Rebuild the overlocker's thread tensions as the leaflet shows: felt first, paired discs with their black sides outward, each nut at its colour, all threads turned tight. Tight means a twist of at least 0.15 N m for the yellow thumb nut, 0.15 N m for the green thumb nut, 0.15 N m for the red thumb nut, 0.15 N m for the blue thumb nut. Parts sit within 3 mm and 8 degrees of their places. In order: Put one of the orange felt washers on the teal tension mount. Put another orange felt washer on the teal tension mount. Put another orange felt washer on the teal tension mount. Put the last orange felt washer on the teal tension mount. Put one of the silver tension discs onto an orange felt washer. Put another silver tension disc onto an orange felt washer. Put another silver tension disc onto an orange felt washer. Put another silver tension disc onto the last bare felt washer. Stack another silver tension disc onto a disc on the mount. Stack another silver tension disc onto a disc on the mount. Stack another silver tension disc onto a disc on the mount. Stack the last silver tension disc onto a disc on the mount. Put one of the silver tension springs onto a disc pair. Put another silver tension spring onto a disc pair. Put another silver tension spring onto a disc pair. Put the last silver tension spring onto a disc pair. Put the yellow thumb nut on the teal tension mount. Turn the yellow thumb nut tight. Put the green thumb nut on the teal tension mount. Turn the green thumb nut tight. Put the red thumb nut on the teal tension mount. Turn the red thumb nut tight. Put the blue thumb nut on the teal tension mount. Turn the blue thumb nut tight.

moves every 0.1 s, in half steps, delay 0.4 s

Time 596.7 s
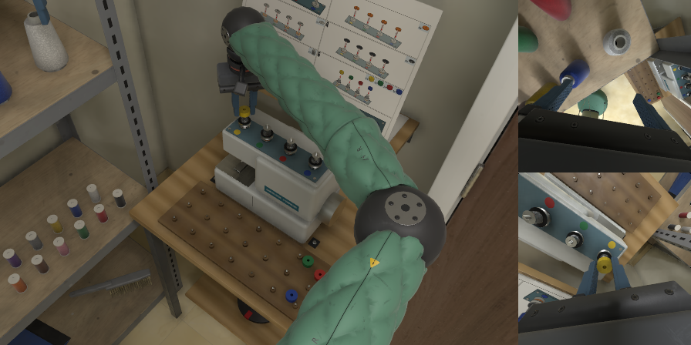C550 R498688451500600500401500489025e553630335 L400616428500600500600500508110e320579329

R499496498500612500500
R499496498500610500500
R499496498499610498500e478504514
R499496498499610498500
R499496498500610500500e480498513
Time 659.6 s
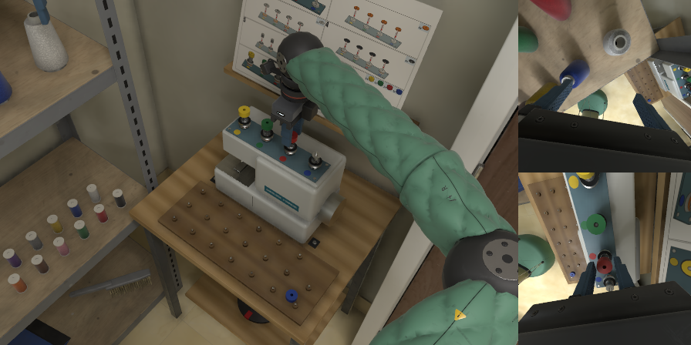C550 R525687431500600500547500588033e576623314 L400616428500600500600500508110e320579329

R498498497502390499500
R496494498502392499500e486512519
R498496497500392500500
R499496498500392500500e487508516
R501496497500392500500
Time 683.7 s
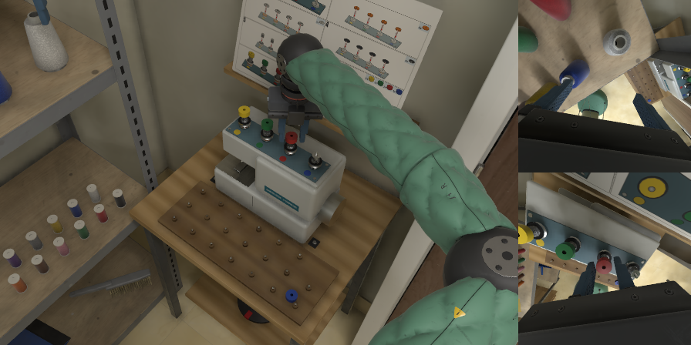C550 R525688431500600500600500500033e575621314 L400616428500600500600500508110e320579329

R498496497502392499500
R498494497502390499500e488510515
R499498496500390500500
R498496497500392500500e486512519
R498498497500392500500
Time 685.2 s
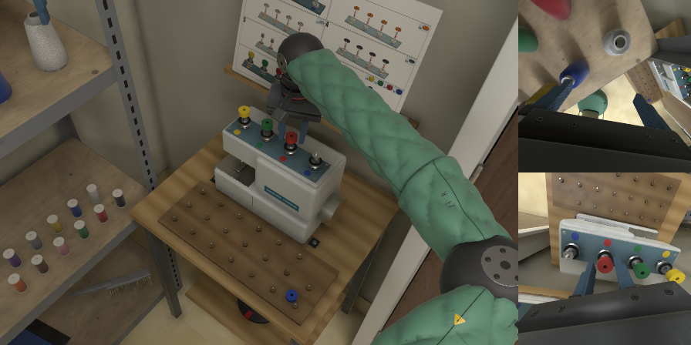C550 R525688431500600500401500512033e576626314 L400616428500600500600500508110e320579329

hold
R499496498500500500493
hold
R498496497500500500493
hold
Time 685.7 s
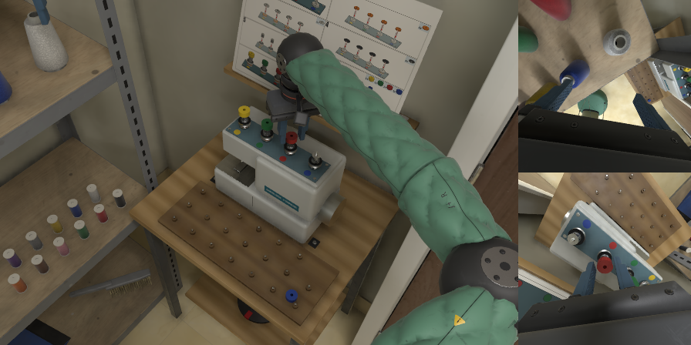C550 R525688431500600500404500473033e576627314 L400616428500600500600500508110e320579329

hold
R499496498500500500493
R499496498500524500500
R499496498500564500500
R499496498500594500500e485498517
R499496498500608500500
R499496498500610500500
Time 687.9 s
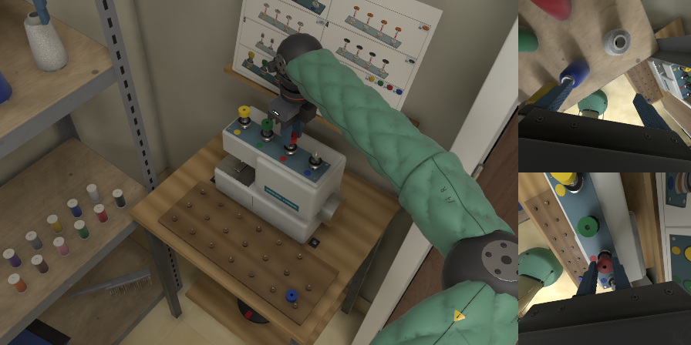C550 R525688431500600500577500564025e575623314 L400616428500600500600500508110e320579329

R499496498501608502500
R499496498500608500500e483498518
R499496498500608500500
R499496498500606500500e482494519
R499496498500610500500
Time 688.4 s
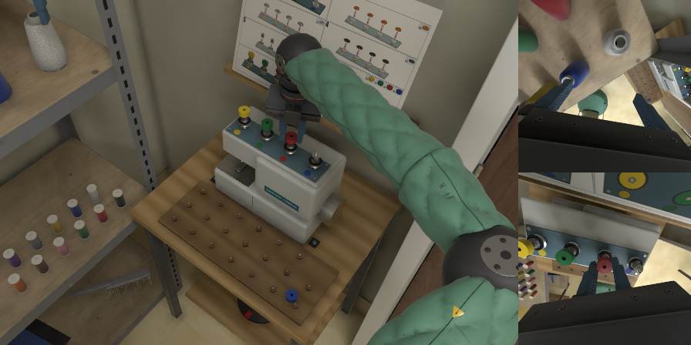C550 R525688431500600500596500473025e575620314 L400616428500600500600500508110e320579329

R499496498500608500500e484494515
R499496498500608500500
R498494497500610500500e484494515
R496494498500598500500
R497494499500576500500
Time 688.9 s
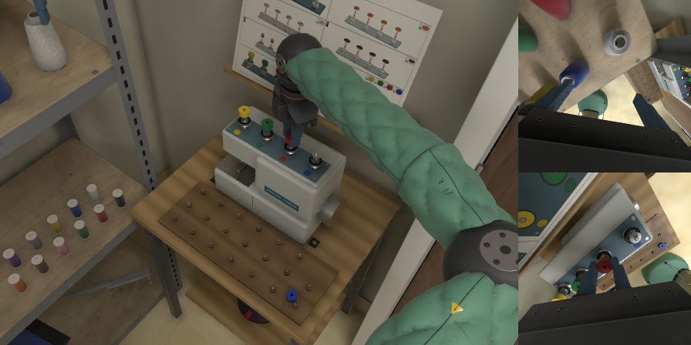C550 R525688431500600500541500409025e574618314 L400616428500600500600500508110e320579329

R497494499500554500493e483500518
R499494498500534500500
R499494498502520499500
hold
hold
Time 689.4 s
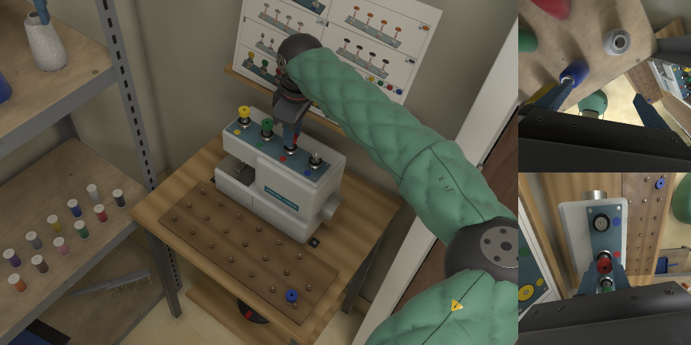C550 R525688431500600500453500411025e574616314 L400616428500600500600500508110e320579329

hold
hold
hold
R499496498500502500510
R499496498500500500509
hold
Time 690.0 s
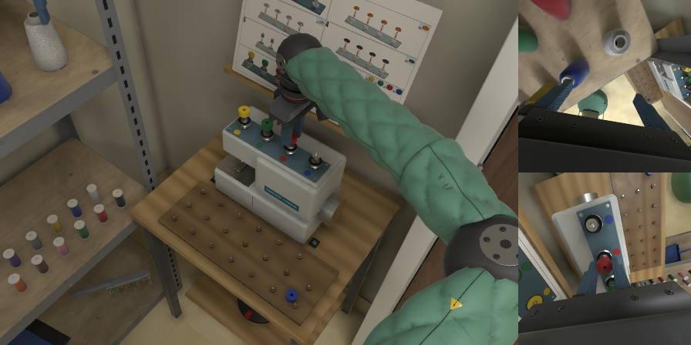C550 R525688431500600500436500423025e573615314 L400616428500600500600500508110e320579329

hold
R498496497500476500500
R498494497500432500500e488512518
R498496497502398499500
R498494497502384499500e489516517
R498498497500384500500
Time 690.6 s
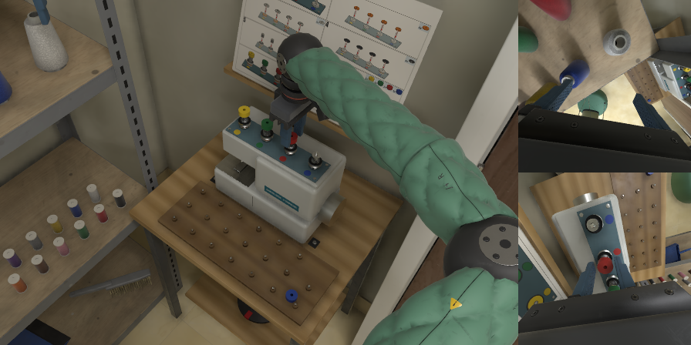C550 R525688431500600500436500423034e573615314 L400616428500600500600500508110e320579329

R499496498500382500500e487518520
R499496498500382500500
R499494498500384500500e488514518
R497486495500406500500
R493466490502448499500
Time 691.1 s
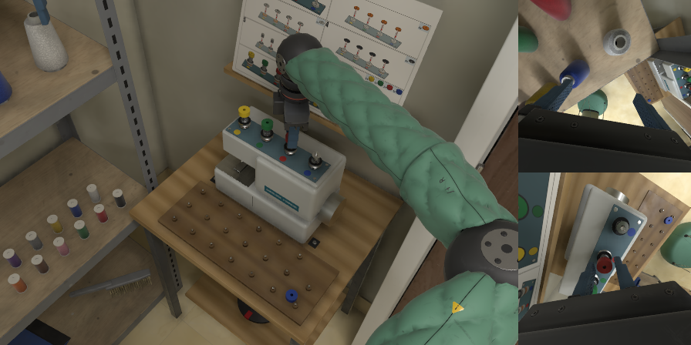C550 R525688431500600500502500400034e574618314 L400616428500600500600500508110e320580329

R486454468502474499500
R478452438500480500500e514490481
R475470411500478500500e527494465
R479496396500476500500e537506454
R488524391500476500500
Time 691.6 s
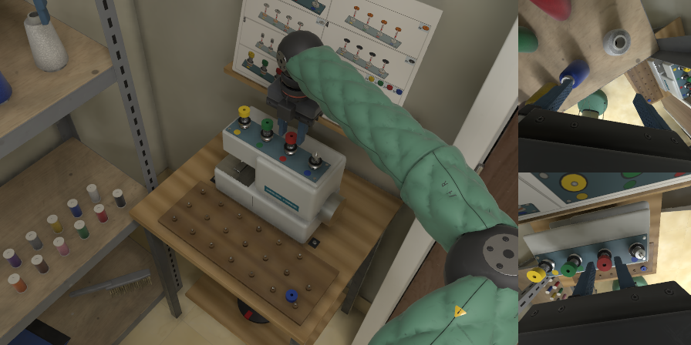C550 R525686430500600500583500445034e575619313 L400616428500600500600500508110e320579329

R497542397497476499500
R504552401497476499500
R508560404498476501500e535534451
R512566409498476501500
R510570414498476501500
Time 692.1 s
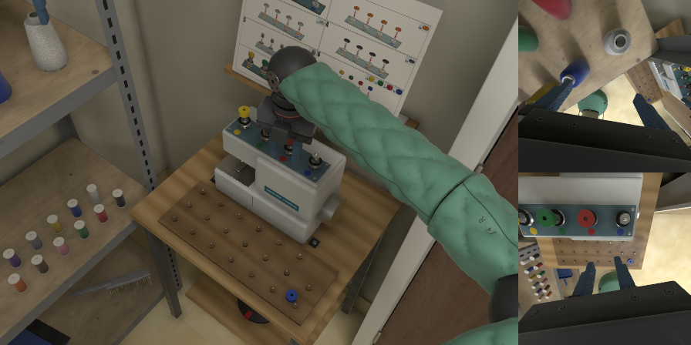C550 R520682409500600501593500463034e586619299 L400616427500600500600500508110e320579329

R515578421500476500500
R515582428500476500500
R514586438500476500500e515530471
R513592443500476500500e510528479
R512596453499480498500e507524488
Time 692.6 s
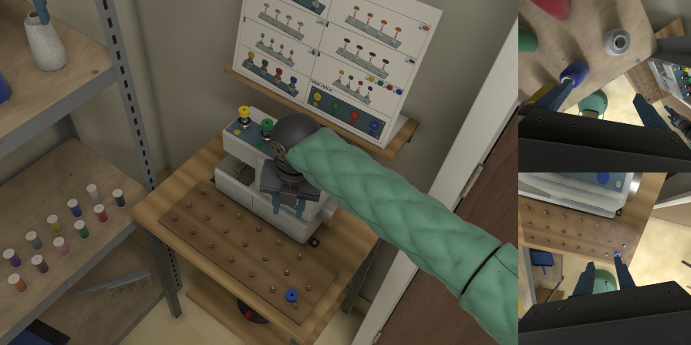C550 R522698386500600500599500484034e597629283 L400616427500600500600500508110e320580329

R509594463e501522502
R505586475500498500500e496518512
R501576483e493514519
R501560490e493510522
R499540496
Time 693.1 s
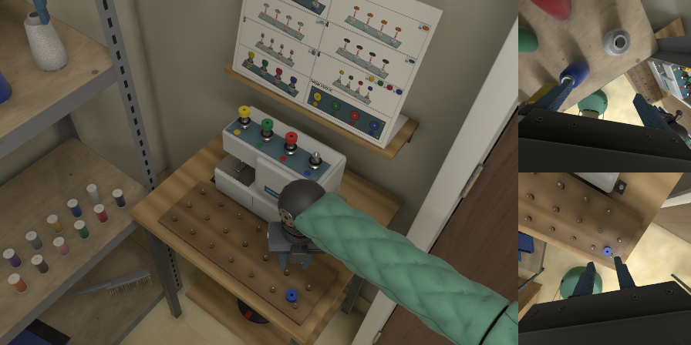C550 R527722370500600500600500505034e602637272 L400616428500600500600500508110e320580329

R499524498
R498512497
hold
hold
R499496498
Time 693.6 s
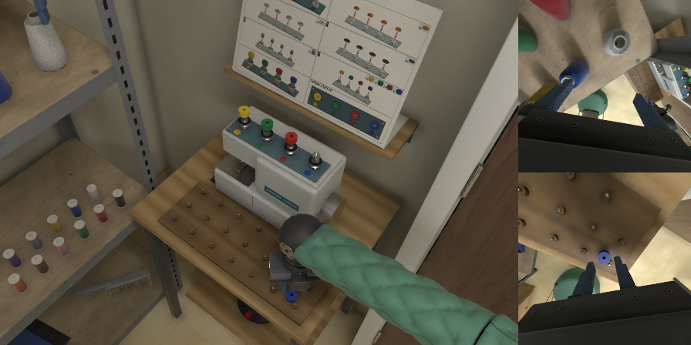C550 R528741367500600500600500505034e602641274 L400616428500600500600500508110e320579329

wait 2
R497506499
R496518498
R498526497
R501528497
R499516498
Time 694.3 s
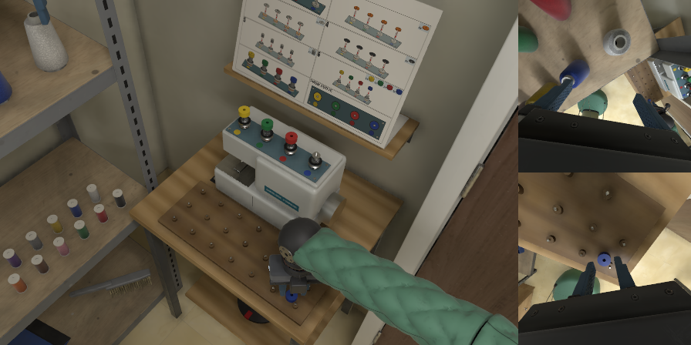C550 R527743367500600500600500505034e601641274 L400616428500600500600500508110e320579329

hold
hold
hold
R499498498500500500493
hold
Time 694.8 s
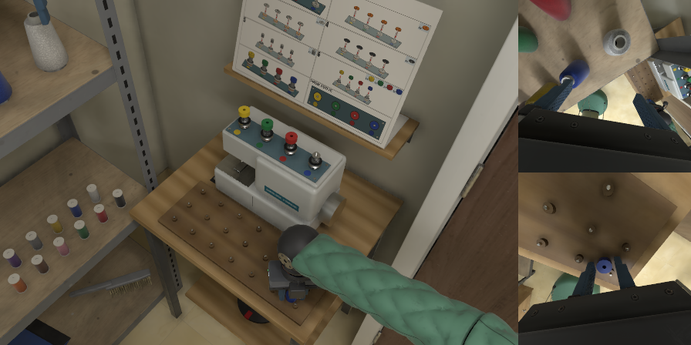C550 R527749367500600500600500505034e601643276 L400616428500600500600500508110e320579329

hold
R499496498500500500493
hold
hold
R499486498
R499466498500500500493
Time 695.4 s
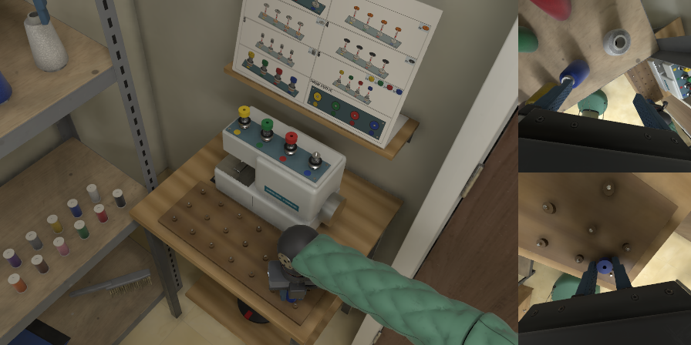C550 R527749367500600500600500505026e601643276 L400616428500600500600500508110e320579329

R497438502500496500500
R493412507500492500500e498480501
R489394517500486500500e497474507
R489390524500482500500e490474518
R490392533499482498500
R492394539499482498500
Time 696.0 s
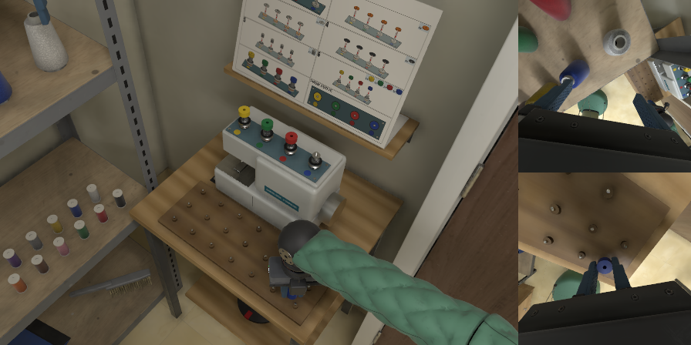C550 R527744367500600500600500506025e601642274 L400616428500600500600500508110e320579329

R494396542500480500500
R498398547500480500500e480466539
R499400553500480500500e478462543
R502402561502480499500e472464552
R505408566502480499500e470466553
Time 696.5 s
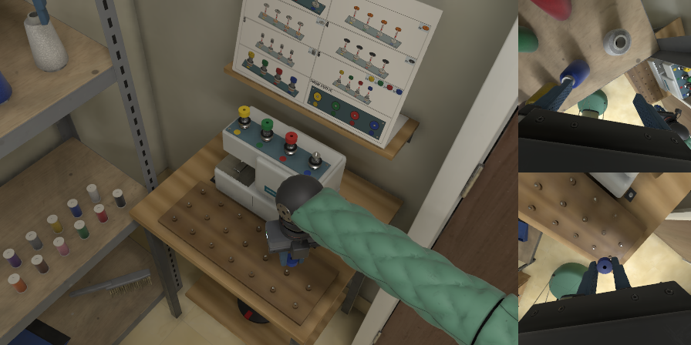C550 R525717374500600500598500521025e601636276 L400616428500600500600500508110e320580329

R511418572500480500500
R517428577500482500500
R524436587502482499500
R528458587502482499500e458476566
R532478584502484499500e458484564
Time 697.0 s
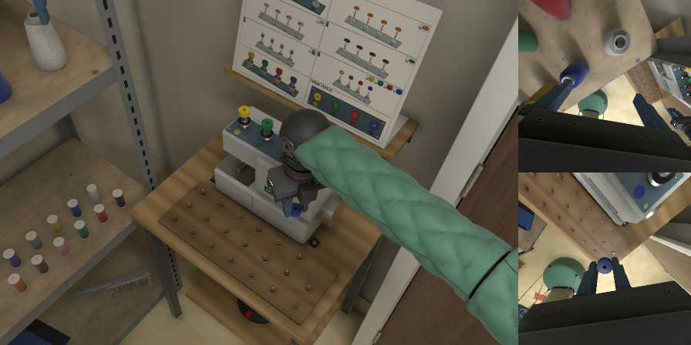C550 R526692389500600500592500538025e596627284 L400616428500600500600500508110e320580329

R532500570502490499500e462496559
R529516555e468506550
R524522537e477510537
R516518521e481508529
R508510509
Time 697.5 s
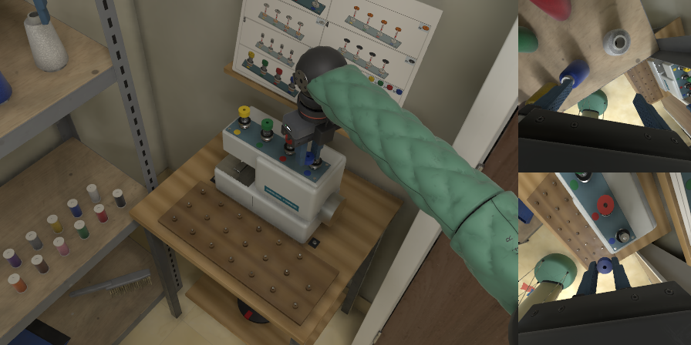C550 R532679411499600500585501553025e588620296 L400616428500600500600500508110e320579329

R501502502
hold
hold
hold
R499500498
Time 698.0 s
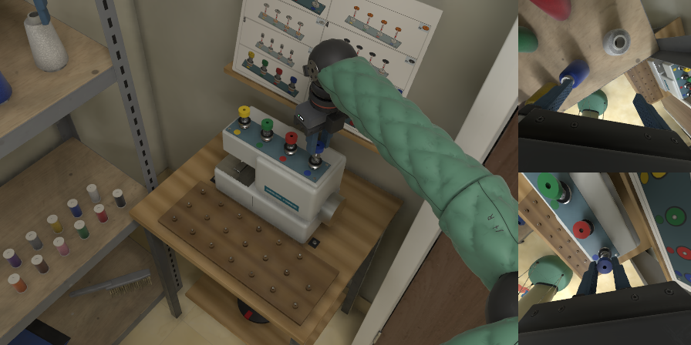C550 R538684421499600500584500554025e584621302 L400616428500600500600500508110e320580329

R498504497
R498510497
R499514496
hold
R501500497
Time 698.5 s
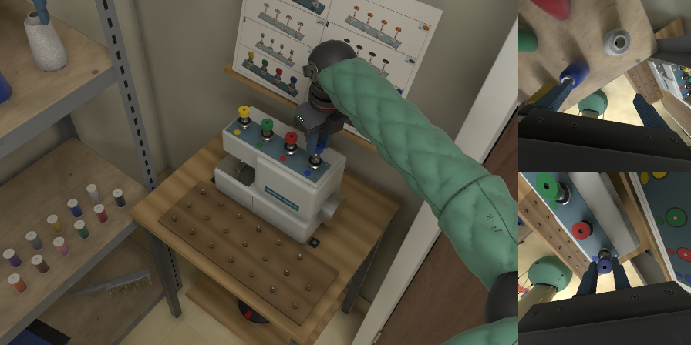C550 R538685421500600500584500554025e584621302 L400616428500600500600500508110e320580329

hold
hold
R501498497499542498500
R501498497499584498500e486496519
R498498497500604500500
R499498496500608500500e488494515
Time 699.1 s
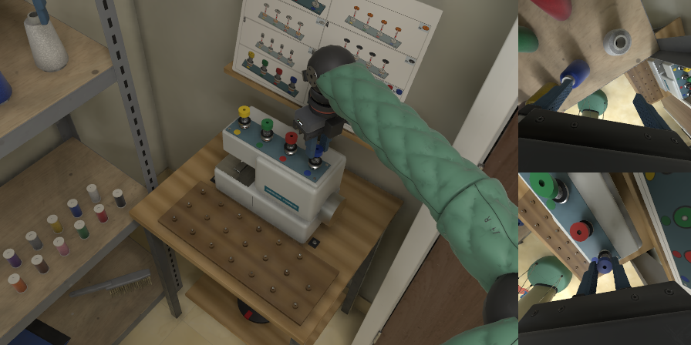C550 R538687421499600500584500554025e585622302 L400616428500600500600500508110e320580329

R499498496500608500500
R499498496500608500500e486496519
R498498497500608500500
R498498497500608500500e486496519
R498498497498608501500
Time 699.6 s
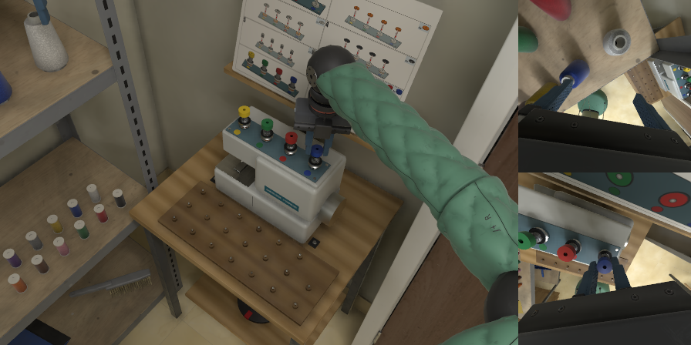C550 R538687421500600500598500482025e584621302 L400616428500600500600500508110e320579329

R498498497498610501500e487494516
R498498497500608500500
R498498497500608500500e484494520
R499496498500604500500
R499496498500606500500e484494520
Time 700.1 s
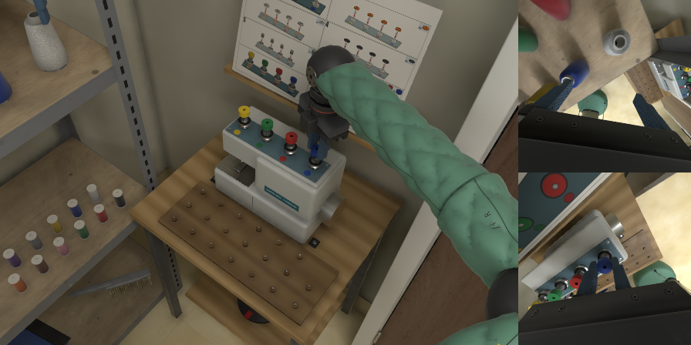C550 R538687421500600500542500409025e584620302 L400616428500600500600500508110e320579329

R499496498500608500500
R499496498500600500500e484492520
R499496498500566500500
hold
hold
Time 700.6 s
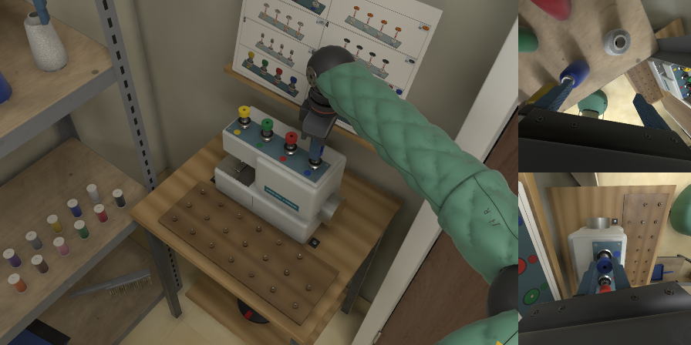C550 R538687421500600500450500413025e583617302 L400616428500600500600500508110e320580329

hold
R499496498500500500510
R499496498500500500507
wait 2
R496494498500492500500
R498494497500456500500
